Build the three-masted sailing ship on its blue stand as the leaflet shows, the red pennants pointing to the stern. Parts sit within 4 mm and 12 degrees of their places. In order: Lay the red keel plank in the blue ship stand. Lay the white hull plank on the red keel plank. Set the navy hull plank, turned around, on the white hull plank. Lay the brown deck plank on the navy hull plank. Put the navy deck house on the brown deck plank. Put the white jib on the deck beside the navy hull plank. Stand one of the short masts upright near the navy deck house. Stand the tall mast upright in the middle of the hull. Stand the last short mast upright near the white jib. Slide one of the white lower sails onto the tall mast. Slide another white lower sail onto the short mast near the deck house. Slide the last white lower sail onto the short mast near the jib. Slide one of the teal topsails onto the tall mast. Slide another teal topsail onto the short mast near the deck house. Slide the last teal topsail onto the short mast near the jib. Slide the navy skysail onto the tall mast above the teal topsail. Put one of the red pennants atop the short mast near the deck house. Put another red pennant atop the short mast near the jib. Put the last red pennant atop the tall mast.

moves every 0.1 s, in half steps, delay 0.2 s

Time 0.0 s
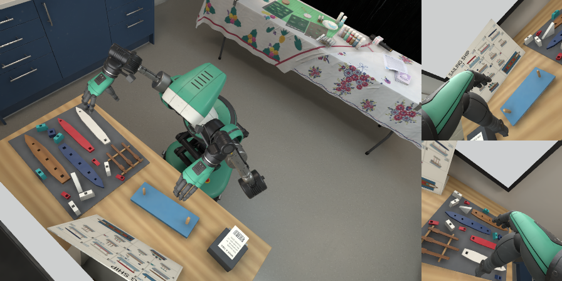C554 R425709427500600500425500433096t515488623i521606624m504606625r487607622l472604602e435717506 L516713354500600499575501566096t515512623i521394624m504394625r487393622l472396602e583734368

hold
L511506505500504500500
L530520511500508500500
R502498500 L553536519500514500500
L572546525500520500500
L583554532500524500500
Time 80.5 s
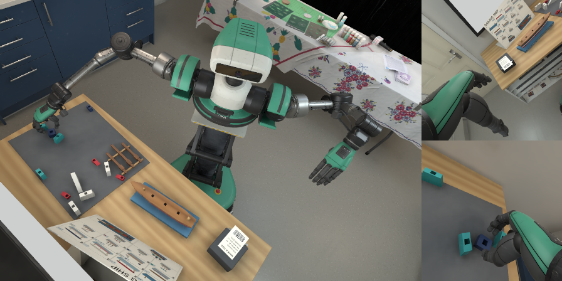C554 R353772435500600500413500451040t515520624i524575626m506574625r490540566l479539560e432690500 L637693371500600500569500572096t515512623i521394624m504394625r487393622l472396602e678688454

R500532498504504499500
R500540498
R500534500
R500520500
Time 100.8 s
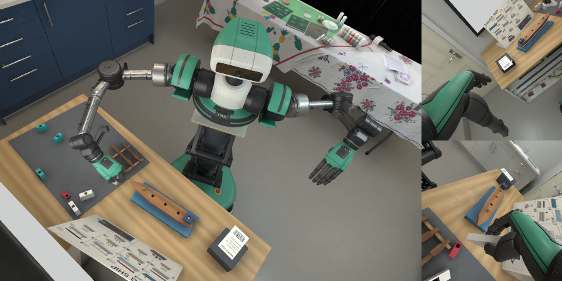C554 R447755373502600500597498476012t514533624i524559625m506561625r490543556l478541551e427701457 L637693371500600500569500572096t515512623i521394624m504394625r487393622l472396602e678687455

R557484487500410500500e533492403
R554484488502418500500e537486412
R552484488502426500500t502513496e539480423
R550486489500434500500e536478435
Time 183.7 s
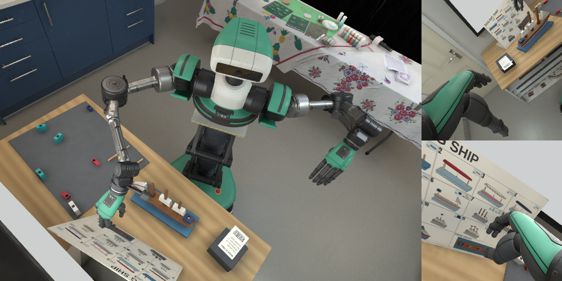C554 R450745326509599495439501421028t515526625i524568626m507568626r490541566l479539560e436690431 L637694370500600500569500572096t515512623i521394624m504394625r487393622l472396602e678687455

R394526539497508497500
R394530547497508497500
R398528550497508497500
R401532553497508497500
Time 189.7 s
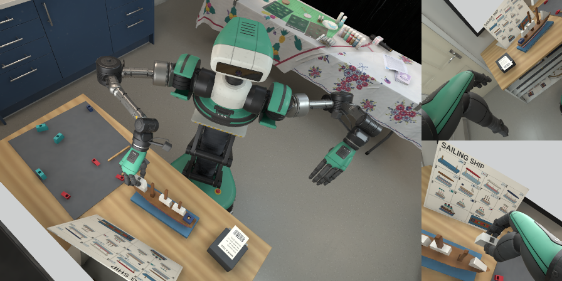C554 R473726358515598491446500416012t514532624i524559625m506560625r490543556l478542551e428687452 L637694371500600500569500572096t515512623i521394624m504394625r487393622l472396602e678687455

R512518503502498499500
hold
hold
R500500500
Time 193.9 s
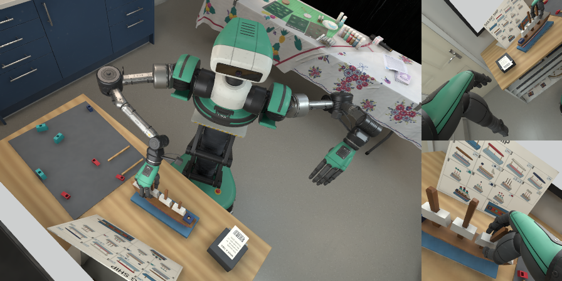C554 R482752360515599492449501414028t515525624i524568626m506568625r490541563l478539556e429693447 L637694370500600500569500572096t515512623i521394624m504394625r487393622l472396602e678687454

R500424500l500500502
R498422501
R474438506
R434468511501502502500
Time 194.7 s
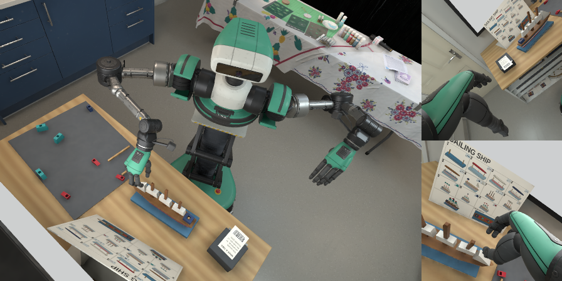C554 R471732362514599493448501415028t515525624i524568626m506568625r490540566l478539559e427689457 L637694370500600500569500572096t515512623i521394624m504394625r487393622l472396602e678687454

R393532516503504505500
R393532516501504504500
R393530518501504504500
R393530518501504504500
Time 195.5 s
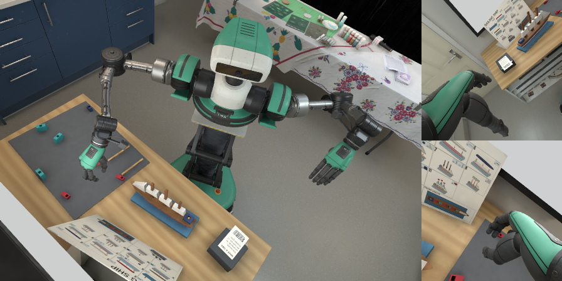C554 R424746370508600495443501418028t515525624i524568626m506568625r490540566l478539559e426695478 L637693371500600500569500572096t515512623i521394624m504394625r487393622l472396602e678687454

R393530518501504504500
R393530518501504504500
R393532518501504504500
R394530514501504504500
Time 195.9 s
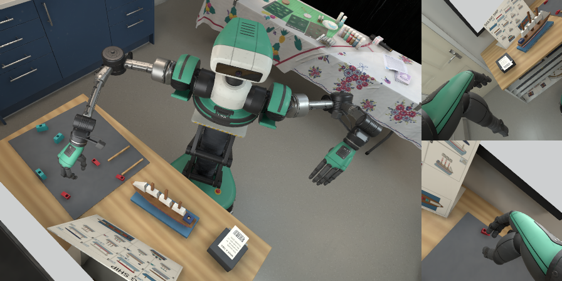C554 R405752373506600497441501419028t515525624i524568626m506568625r490540566l478539559e426695479 L637694370500600500569500572096t515512623i521394624m504394625r487393622l472396602e678687454

R393530516501504506500
R393530516503504507500e496498466
R397534517503504505500e498498456
R402534514501504504500
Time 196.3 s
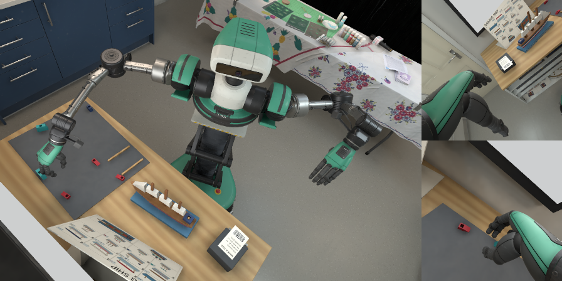C554 R380759377503600498439500421028t515525624i524568626m506568625r490540566l478539559e426696474 L637694370500600500569500572096t515512623i521394624m504394625r487393622l472396602e678687455

R423542513501504504500
R452540505
R479530501
R494514501
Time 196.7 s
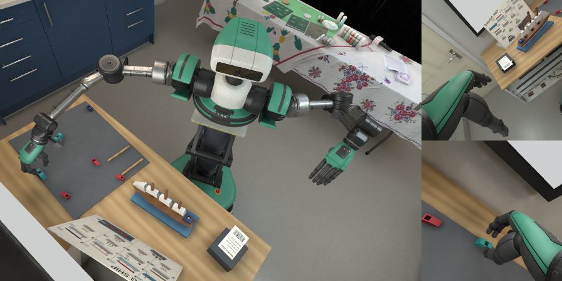C554 R362767380501600500437500422028t515525624i524568626m506568625r490540566l478539559e426698464 L637694370500600500569500572096t515512623i521394624m504394625r487393622l472396602e678687455

hold
R500498500
hold
R500506500501500502500
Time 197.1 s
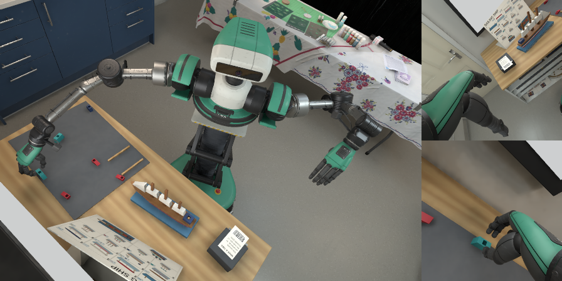C554 R361770380501600499437500422028t515525624i524568626m506568625r490540566l478539559e426698463 L637693371500600500569500572096t515512623i521394624m504394625r487393622l472396602e678687455

R504518501503500503500
R504528501
R502530499502498500500
R500528498
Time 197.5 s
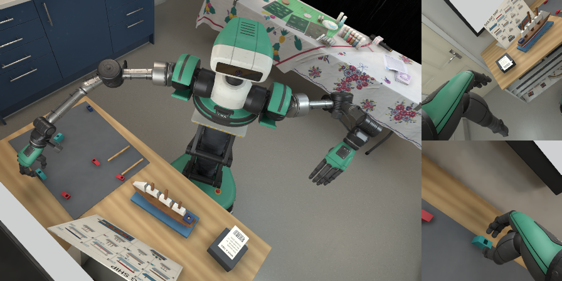C554 R361773381499600501437500422028t515525624i524568626m506568625r490540566l478539559e426699462 L637694371500600500569500572096t515512623i521394624m504394625r487393622l472396602e678687455

R500526500
R500520502
hold
hold
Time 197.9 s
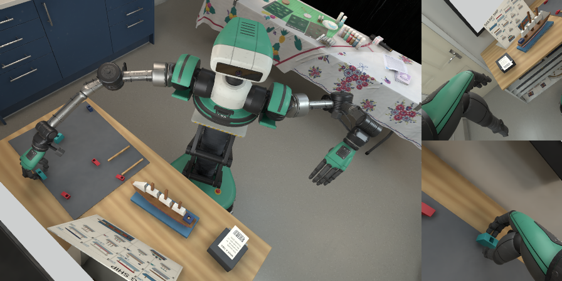C554 R361778381499600501438501421028t515525624i524568626m506568625r490540566l478539559e426701460 L637694370500600500569500572096t515512623i521394624m504394625r487393622l472396602e678687455

hold
Rt500505500i499493500m500495500
hold
Rt500505500i500493500m500495500
Rt500505500i500493500m500495500
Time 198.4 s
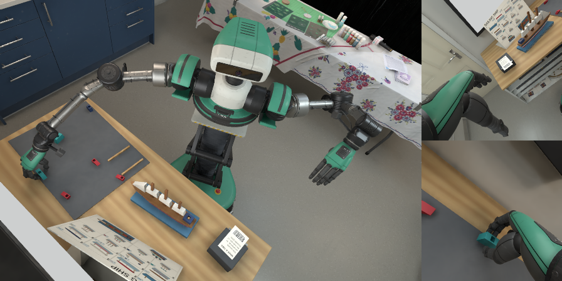C554 R361779381499600501438501421020t515529624i523563626m506564625r490540566l478539559e426701460 L637694370500600500569500572096t515512623i521394624m504394625r487393622l472396602e678687455

Rt500504500i500493500m500495500
Rt500499500i500498499m500497500
Rt501506498i499496498m500498499
Rt501513496i499495498m500497498r500500497l501501498
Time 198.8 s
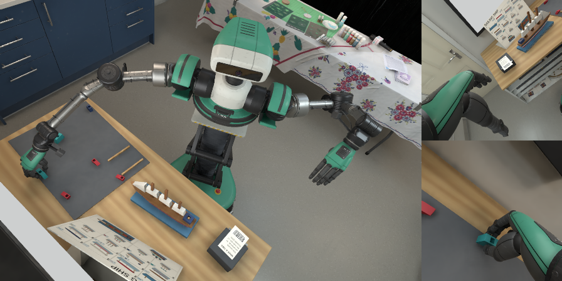C554 R361779381499600501438501422015t515530625i524558626m506560626r490540566l478539559e426701460 L637694370500600500569500572096t515512623i521394624m504394625r487393622l472396602e678687455

Rt502518495i499493498m500495497
Rt501516495i499492497r500500497l501501497
R500492500i498491497m499493497r500500497
R500478500l500500498
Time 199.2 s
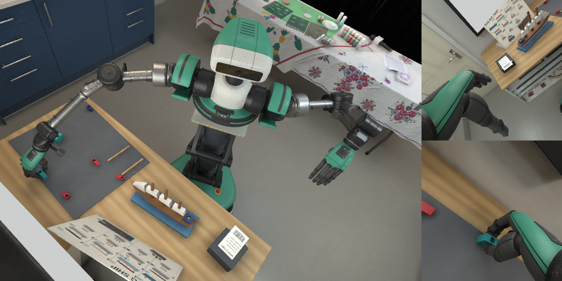C554 R361779381499600501438501422012t515532624i524558626m507561625r490540563l479540557e426701460 L637693370500600500569500572096t515512623i521394624m504394625r487393622l472396602e678687455

R500470500t502514496r500500497l500500498
R500470500
R502478500r500501497l500501498
R502488500
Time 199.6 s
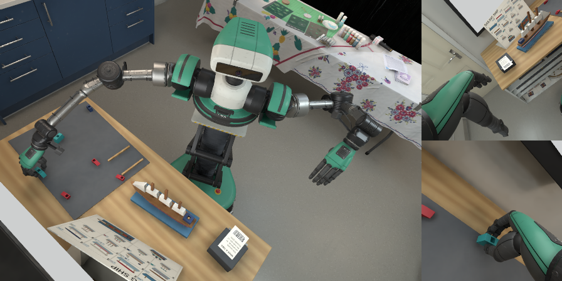C554 R361774381499600501438501422012t515532624i524558626m506560625r490540560l479540554e426699462 L637693371500600500569500572096t515512623i521394624m504394625r487393622l472396602e678687455

R500496500t502515495r500501498l500501498
hold
Rr500501498l500501498
R509490498
R524474495
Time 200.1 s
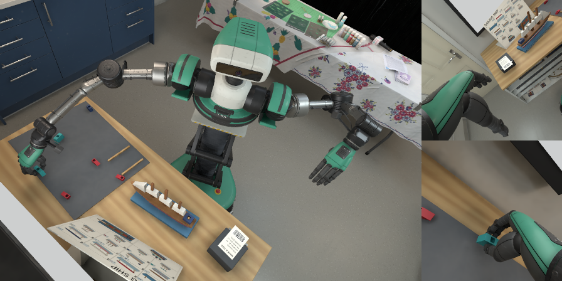C554 R361772381499600501438501422012t515532624i524558626m506560625r490541557l478541552e426699462 L637694370500600500569500572096t515512623i521394624m504394625r487393622l472396602e678687455

R549458491
R577454485
R597454480500498500500
R606456478
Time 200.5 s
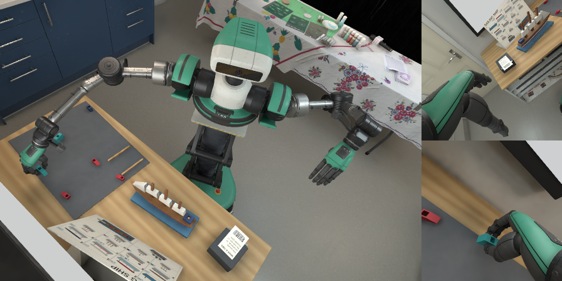C554 R368767379499600501438500422012t515532624i524558626m506560625r490542556l478542551e426697469 L637693370500600500569500572096t515512623i521394624m504394625r487393622l472396602e678687455

R608458478
R610458479499498498500
R610460479
R608458476
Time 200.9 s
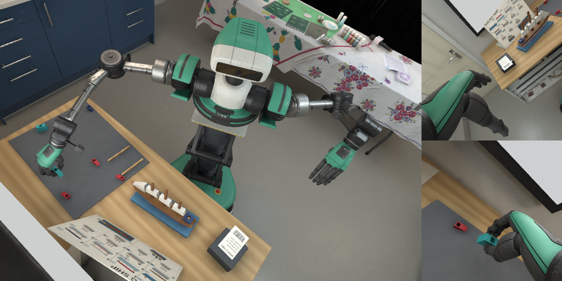C554 R386759375498600501438499421012t515532624i524558626m506560625r490542556l478542551e426695475 L637694371500600500569500572096t515512623i521394624m504394625r487393622l472396602e678687455

R608458478
R608460478
R608460478
R608460478500498500500e498484467 Le500500502
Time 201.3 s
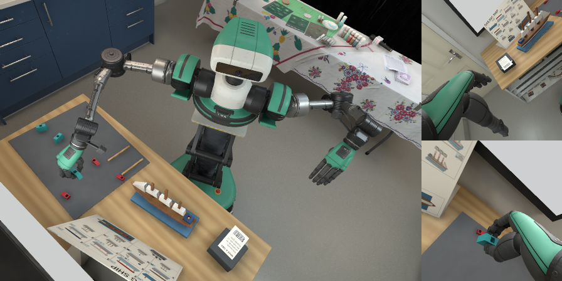C554 R411749370498600500439499421012t515532624i524558626m506560625r490542556l478542551e426694475 L637694370500600500569500572096t515512623i521394624m504394625r487393622l472396602e678687455

R608458478
R606456478500498500500
R608460478502498499500
R608458478
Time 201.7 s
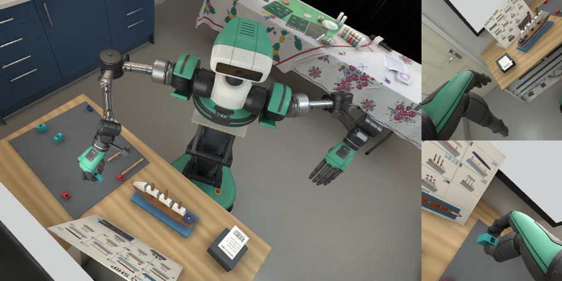C554 R430741366498600499439498421012t515532624i524558626m506560625r490542556l478542551e426692469 L637694370500600500569500572096t515512623i521394624m504394625r487393622l472396602e678687455

R608458478
R606458478500498500500e515472429
R608458478e522468425
R606460478e529468421
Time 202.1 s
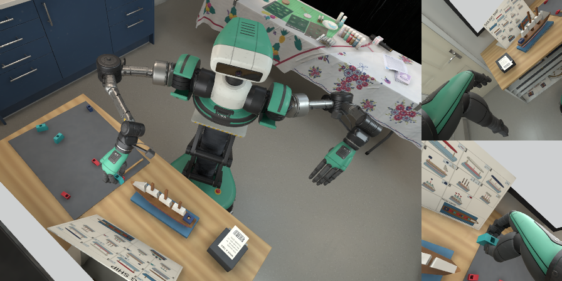C554 R452733361498600499440498420012t515532624i524558626m506560625r490542556l478542551e427689457 L637694370500600500569500572096t515512623i521394624m504394625r487393622l472396602e678687455

R608458478e536468418
R606458478e546464420
R606464480500498500500
R604474479
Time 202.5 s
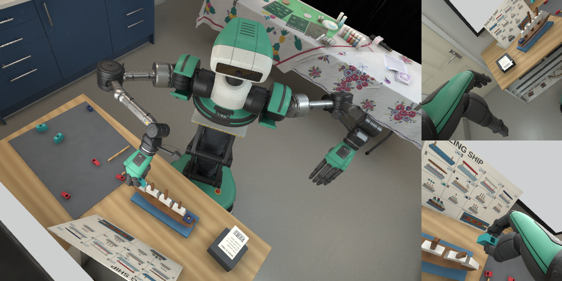C554 R477723356498600499440498420012t515532624i524558626m506560625r490542556l478542551e435680436 L637693370500600500569500572096t515512623i521394624m504394625r487393622l472396602e678687455

R584494483
R550516489
R519522496
hold
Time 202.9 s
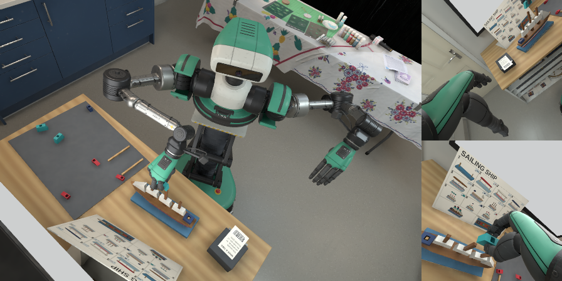C554 R495719352497600499441498419012t515532624i524558626m506560625r490542556l478542551e443677425 L637694370500600500569500572096t515512623i521394624m504394625r487393622l472396602e678687455

hold
hold
R500500500
hold
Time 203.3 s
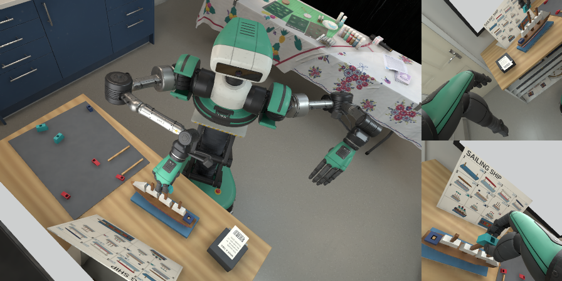C554 R497722352498600499441498419012t515532624i524558626m506560625r490542556l478542551e444678423 L637693371500600500569500572096t515512623i521394624m504394625r487393622l472396602e678687455

hold
R498500500
hold
R500500500
hold
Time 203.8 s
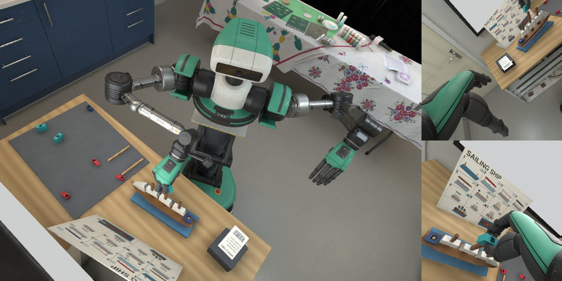C554 R497722351498600499441498419012t515532624i524558626m506560625r490542556l478542551e444678423 L637694370500600500569500572096t515512623i521394624m504394625r487393622l472396602e678687455

hold
R498502501497498497500
R498504501495496497500
R498508501
R500512502
R500518500
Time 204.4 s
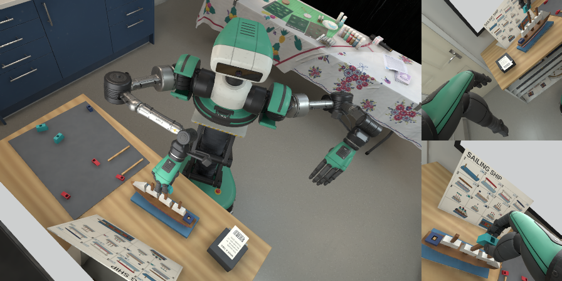C554 R497723351499600496442497418012t515532624i524558626m506560625r490542556l478542551e443679425 L637694370500600500569500572096t515512623i521394624m504394625r487393622l472396602e678687455

R500522500
R500516500
hold
hold
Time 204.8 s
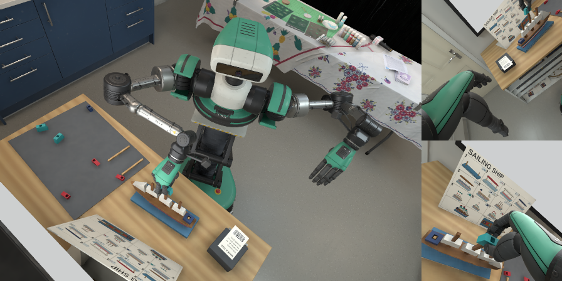C554 R497727352499600496442497418012t515532624i524558626m506560625r490542556l478542551e442681425 L637694370500600500569500572096t515512623i521394624m504394625r487393622l472396602e678687455

hold
hold
hold
R500498500
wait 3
R500510500e500500500
R498524501e498504501
R498540501e498512500
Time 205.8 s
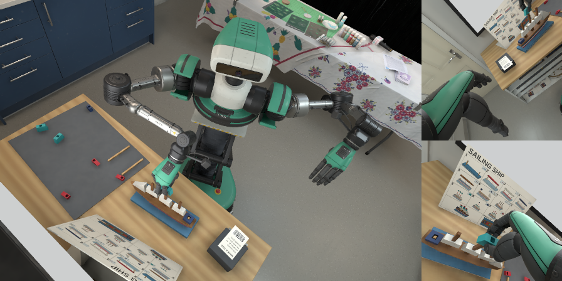C554 R497727351499600496442497418012t515532624i524558626m506560625r490542556l478542551e442681425 L637694370500600500569500572096t515512623i521394624m504394625r487393622l472396602e678687455

R498552500e499518498
R500558500
R502560500
R500550500
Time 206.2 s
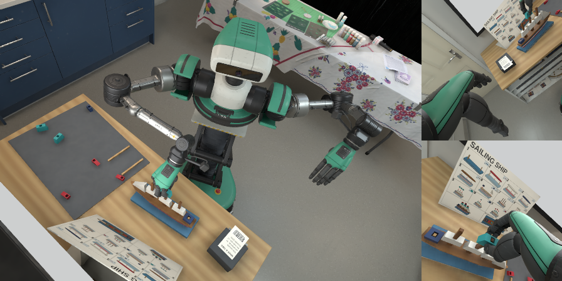C554 R497736351499600496442497418012t515532624i524558626m506560625r490542556l478542551e442684424 L637693370500600500569500572096t515512623i521394624m504394625r487393622l472396602e678687455

R500536500t502514496i498490496r499501500
R500518500
hold
R500500502
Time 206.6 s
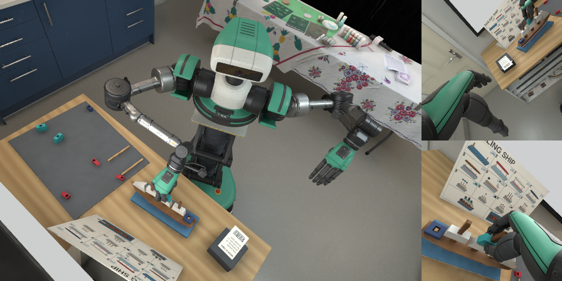C554 R497745352499600497442497418012t515532624i524558626m506560625r490542556l478542551e442687424 L637694370500600500569500572096t515512623i521394624m504394625r487393622l472396602e678687455

hold
hold
Rt502511497i499493498m500495498
Rt501504499i500498499m500498499
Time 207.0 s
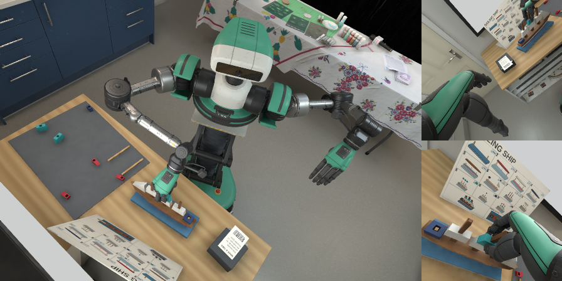C554 R497745352499600496442496418012t515532624i523558626m506560625r490543556l478542551e442687424 L637694371500600500569500572096t515512623i521394624m504394625r487393622l472396602e678687455

Rt500499500i500501500m500501500
Rt500499500i500501500
Rt500498500i500502500m500502500
Rt500498500i500502500m500503500
Rt500495500i500507500m500506500r500499501l500499501
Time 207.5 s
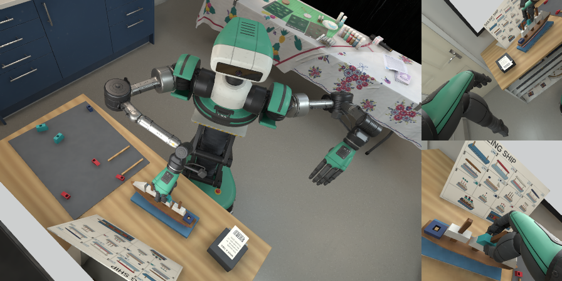C554 R497745352499600496442497418016t515530625i524560626m506561625r490543556l478542551e442687424 L637694370500600500569500572096t515512623i521394624m504394625r487393622l472396602e678687455

Rt500496500i500507500r500499502l500500503
Rt500498500r500498506l500499504
Rr500499504l501497504
R500496500r501497504l501498505
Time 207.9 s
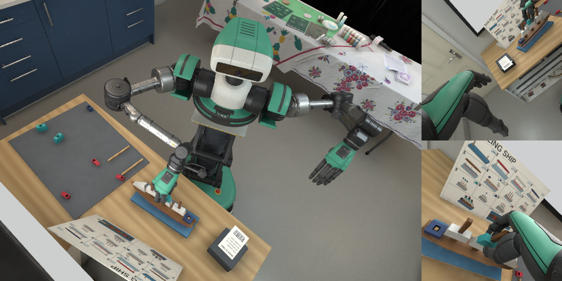C554 R497746352499600496442497418025t515526625i524566626m506566625r490542557l478541552e442687424 L637694370500600500569500572096t515512623i521394624m504394625r487393622l472396602e678687455

R500476500r500498503
R500452500r500499503
R500434500l500500502e501472504
R500426502e501466506
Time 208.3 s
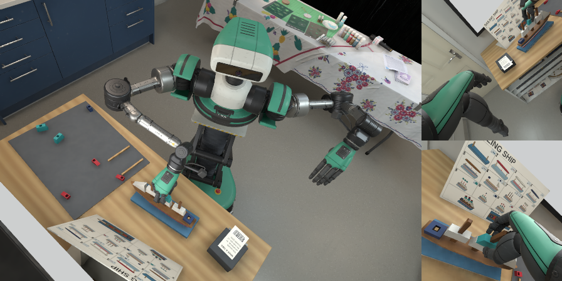C554 R497744352499600496442497418027t515525625i524568626m506567625r490539563l478539558e442687424 L637694370500600500569500572096t515512623i521394624m504394625r487393622l472396602e678687455

R488424507501504496500r500501501e491468519
R472432516502508492500r500501501l501500500
R441460531506516485500r500501501
R415500548509524480500
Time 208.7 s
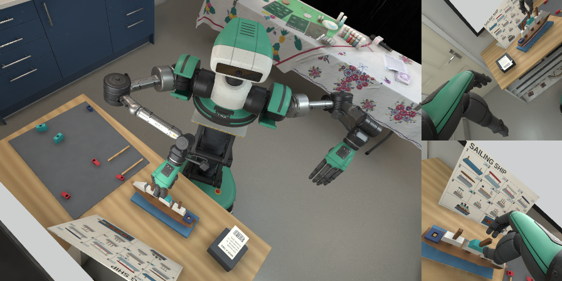C554 R496730352500600497442497419027t515525625i524568626m506567625r490539565l478539560e441681426 L637694370500600500569500572096t515512623i521394624m504394625r487393622l472396602e678687455

R399522554509530480500
R397530554509530481500
R399532554509530481500
R401532555508530483500
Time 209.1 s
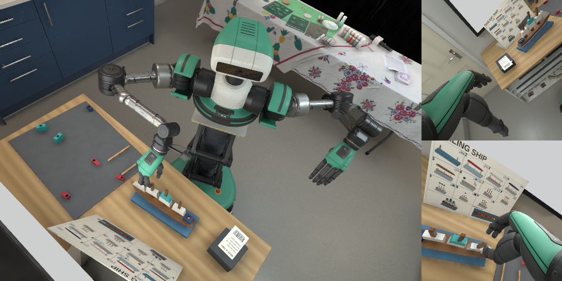C554 R478728362513599500428510431027t515525625i524568626m506567625r490540566l479539560e430685444 L637694371500600500569500572096t515512623i521394624m504394625r487393622l472396602e678687455

R401532555507532487500
R401532555507532489500
R401532555507532489500
R401530555508530492500
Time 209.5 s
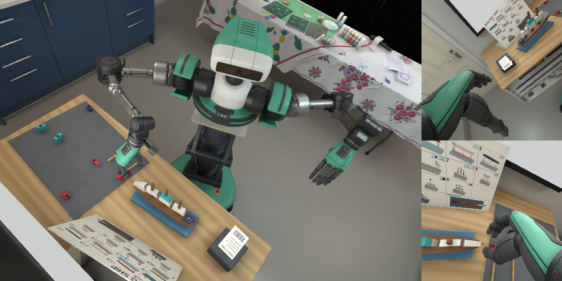C554 R461733372524597501418520446027t515525625i524568626m506567625r490540566l479539560e426689459 L637694371500600500569500572096t515512623i521394624m504394625r487393622l472396602e678687455

R402532557507530496500
R403530555507532497500
R403532555507532497500
R403530555506530499500
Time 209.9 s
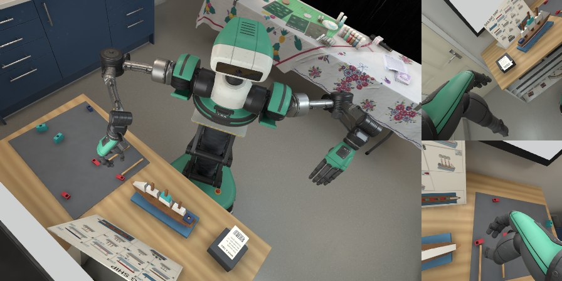C554 R441740384530595499410528467027t515525625i524568626m506567625r490540566l479539560e426693475 L637693370500600500569500572096t515512623i521394624m504394625r487393622l472396602e678687455

R403532555507530504500e508512543
R403530555507530506500e508514535 Le501508496
R403532555507530506500e509510531
R403528553504528507500e508502527
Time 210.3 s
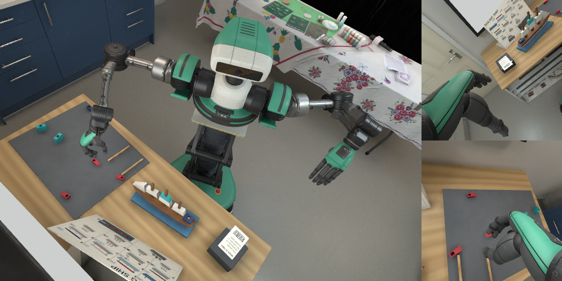C554 R421746395530595497405529489027t515525625i524568626m506567625r490540566l479539560e427694486 L637693371500600500569500572096t515512623i521394624m504394625r487393622l472396602e678687455

R404534557506526510500e506502520
R404532557507526512500e503504515
R405530554507524514500e502502511
R405530554507524516500e500502508
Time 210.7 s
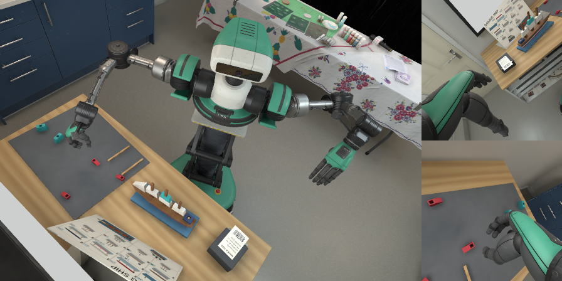C554 R401753407525597495404525509027t515525625i524568626m506567625r490540566l479539560e429696491 L637694371500600500569500572096t515512623i521394624m504394625r487393622l472396602e678687454

R407530554506522518500e499500504
R407532554506520518500e500500500
R412534551504518519500e497500495
R421540545504516519500e498502489
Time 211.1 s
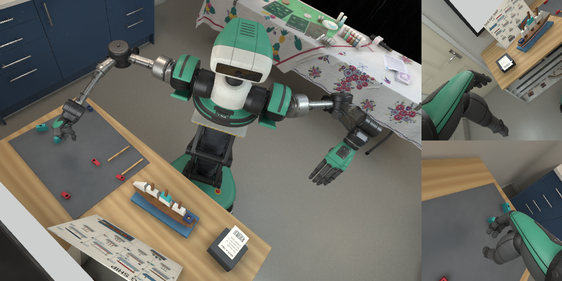C554 R381759418514599497405515526027t515525625i524568626m506567625r490540566l479539560e429696493 L637694370500600500569500572096t515512623i521394624m504394625r487393622l472396602e678687454

R446540530505510515500e497502487
R469536517502506511500e497502485
R488522505e500502492
R498508501
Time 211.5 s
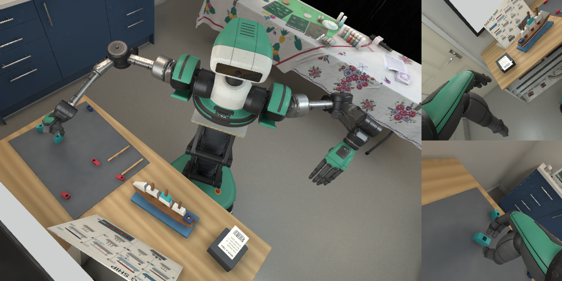C554 R364768428502600500407502537027t515525625i524568626m506567625r490540566l479539560e429696491 L637694371500600500569500572096t515512623i521394624m504394625r487393622l472396602e678688454

hold
R500500500502500500500
hold
hold
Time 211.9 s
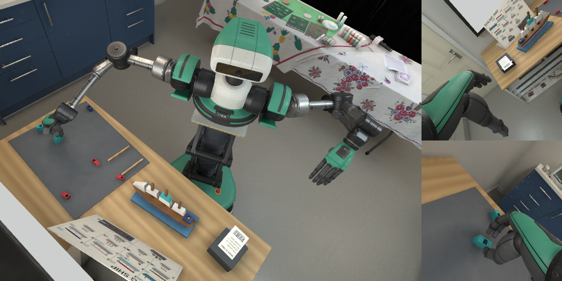C554 R363770429500600499407500538027t515525625i524568626m506567625r490540566l479539560e429696490 L637693371500600500569500572096t515512623i521394624m504394625r487393622l472396602e678687454

R500514498
R499530496502500500500
R499538496
R499534498
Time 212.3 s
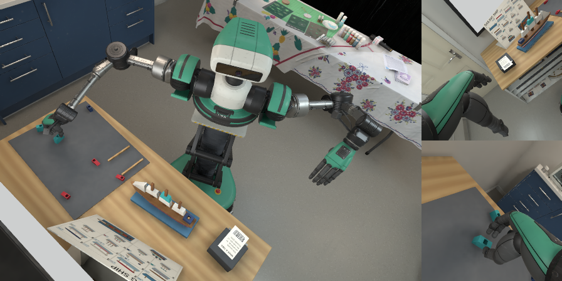C554 R363772429500600500407500538027t515525625i524568626m506567625r490540566l479539560e428697488 L637693371500600500569500572096t515512623i521394624m504394625r487393622l472396602e678687454

R500522500
hold
hold
hold
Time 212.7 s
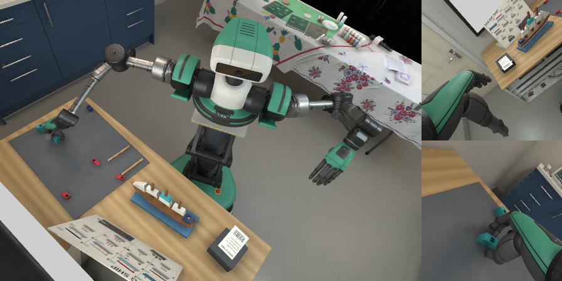C554 R363778428500600501407499537027t515525625i524568626m506567625r490540566l479539560e427697486 L637693370500600500569500572096t515512623i521394624m504394625r487393622l472396602e678687454

Rt500504500i500496500m500497500
Rt500506500i500494500m500495500
Ri500493500
Rt500505500i500493500m500495500
Rt500505500i500493500m500495500
